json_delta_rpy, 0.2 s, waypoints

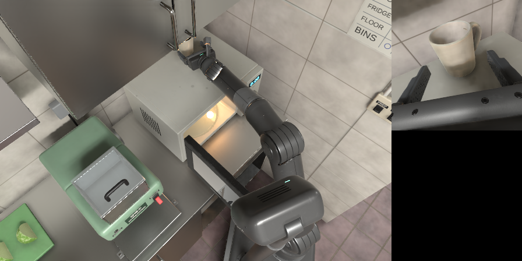R 660 550 1205, 71 65 -28, 68 -74 1, 100. Camera -232 276 2139, 47 15 -87, 24 -97 -4

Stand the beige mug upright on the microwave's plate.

{"arm": {"position": {"x": 27.5, "y": 23.6, "z": -15.8}, "rotation": {"roll": 1.0, "pitch": -0.7, "yaw": 0.6}}}
